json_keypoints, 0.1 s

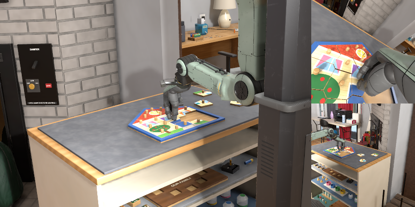R 531 -16 41, 0 0 -100, 98 -21 0, 3, tips 20 44 148, 31 65 150, 8 66 150, -13 49 76. Base. Camera -801 851 615, 82 -48 -31, -52 -85 -5
{"arm": {"points": [530.5, -15.3, 161.1, 519.4, -13.3, 41.1, 541.9, -18.1, 41.2], "thumb": [19.8, 43.8, 148.3], "index": [31.2, 65.4, 149.6], "middle": [7.9, 66.3, 150.2], "ring": [-13.3, 49.4, 75.8]}, "base": [0.0, 0.0, 0.000]}

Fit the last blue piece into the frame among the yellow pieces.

{"arm": {"points": [530.7, -15.1, 161.5, 520.9, -13.3, 41.5, 541.0, -17.7, 41.6], "thumb": [19.7, 45.2, 147.8], "index": [31.0, 64.9, 149.4], "middle": [7.9, 65.3, 149.7], "ring": [-13.3, 49.4, 75.7]}, "base": [-0.2, 0.0, 0.000]}
